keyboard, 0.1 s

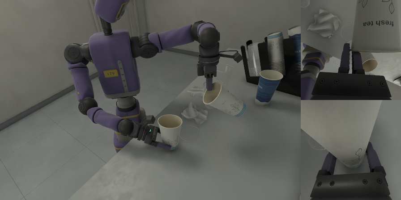R 13 564 471, 93 33 -18, -19 -1 -98, 54. L 179 383 561, 7 99 -11, -11 -10 -99, 5. Camera 1385, -6 60 80, 99 11 0

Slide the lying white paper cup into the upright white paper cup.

R> a3 r5 w3 q1 x3 L> a20 r19 s4 k1 q1 j6
